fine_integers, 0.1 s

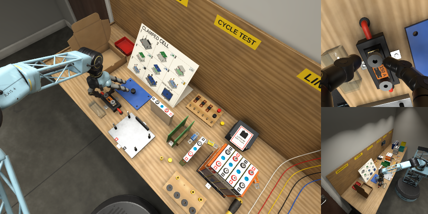R 635 -529 853, 0 1 -100, -41 -91 -1, 35, tips 0 -34 175, 30 123 159, 0 25 177, -30 124 158. Base. Camera 75 -357 1712, 29 -35 -89, -71 -70 4
63520,-52898,85303,-30616,6479,49,3491,0,-3357,17530,3034,12270,15886,0,2463,17747,-3034,12371,15751,0,0,0

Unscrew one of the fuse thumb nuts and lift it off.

63550,-52811,84381,-30619,6544,4,3726,0,-3178,17574,3034,12432,15730,0,2893,17890,-3034,12554,15692,-2,0,-1
